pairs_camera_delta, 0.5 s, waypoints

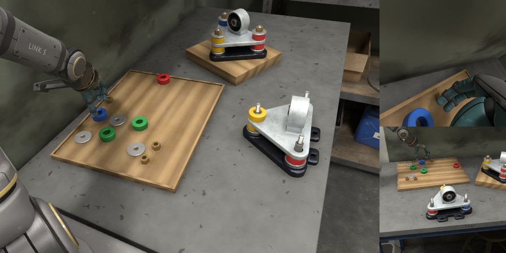R -237 -56 769, 6 74 67, 4 -68 74, 50, tips 13 8 104, 20 71 105, 5 71 105. Base. Camera 516, -6 -74 -67

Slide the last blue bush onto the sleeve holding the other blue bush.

position x=-7 y=+5 z=+7 rotation rx=+0.0 ry=-0.2 rz=-0.3 grip=-1 thumb thumb_x=+0 thumb_y=+0 thumb_z=+0 index index_x=+0 index_y=+0 index_z=+0 middle middle_x=+0 middle_y=-1 middle_z=+0 | base forward=+0 left=+0 turn_left=+0.0
